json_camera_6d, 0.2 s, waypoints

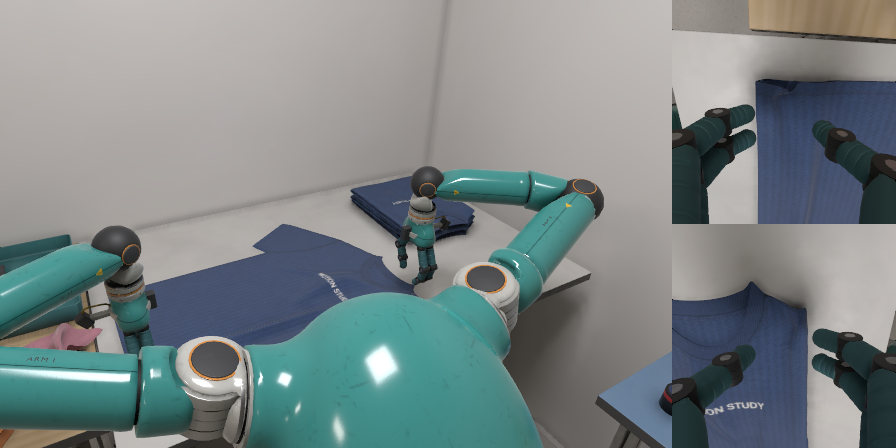R 181 111 1138, -6 85 53, 48 49 -73, 47, tips 0 -33 145, 12 31 147, -12 31 146. L -356 239 870, -4 86 51, -49 -46 73, 47, tips 0 33 146, 12 -32 147, -12 -31 147. Base. Camera 1531, 3 -88 -48
{"right": {"position": [0.181, 0.111, 1.138], "rotation": [0.874, -0.212, 0.438, 0.483, 0.488, -0.727], "gripper": 0.047, "thumb": [0.000, -0.033, 0.145], "index": [0.012, 0.031, 0.147], "middle": [-0.012, 0.031, 0.146]}, "left": {"position": [-0.356, 0.239, 0.870], "rotation": [-0.868, 0.222, -0.443, -0.494, -0.465, 0.735], "gripper": 0.047, "thumb": [0.000, 0.033, 0.146], "index": [0.012, -0.032, 0.147], "middle": [-0.012, -0.031, 0.147]}, "base": [0.000, 0.000, 0.000]}

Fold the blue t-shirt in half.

{"right": {"position": [0.169, 0.078, 1.145], "rotation": [0.873, -0.213, 0.439, 0.484, 0.487, -0.727], "gripper": 0.046, "thumb": [0.000, -0.033, 0.145], "index": [0.012, 0.032, 0.146], "middle": [-0.012, 0.031, 0.146]}, "left": {"position": [-0.367, 0.207, 0.877], "rotation": [-0.868, 0.222, -0.444, -0.494, -0.464, 0.735], "gripper": 0.047, "thumb": [0.000, 0.033, 0.145], "index": [0.012, -0.032, 0.147], "middle": [-0.012, -0.031, 0.147]}, "base": [0.000, 0.000, 0.000]}
